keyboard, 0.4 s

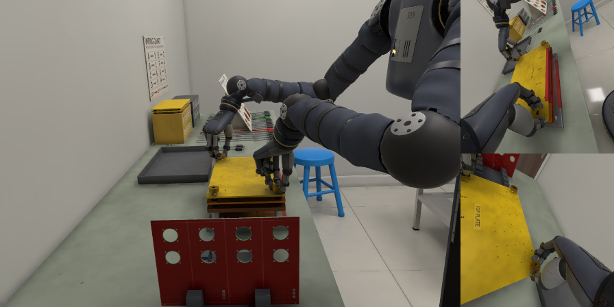R -44 338 1115, 1 100 1, -71 1 -71, 16, tips 13 32 123, 23 63 125, 6 61 124, -10 41 57, -22 41 52. L 99 338 830, 0 100 -1, 42 -1 -91, 16, tips 16 -30 124, 23 -61 125, 6 -63 124, -10 -41 57, -22 -41 52. Base. Camera 448, -1 29 96, 100 5 0

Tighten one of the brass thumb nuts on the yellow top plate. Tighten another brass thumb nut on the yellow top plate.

R> d1 i1 e39 x15 thumb 0 -2 1 index 0 1 1 middle 0 0 1 ring 0 2 -2 little 0 1 -1 L> a2 s1 e38 x15 ring -1 -2 -1 little -1 -2 -1
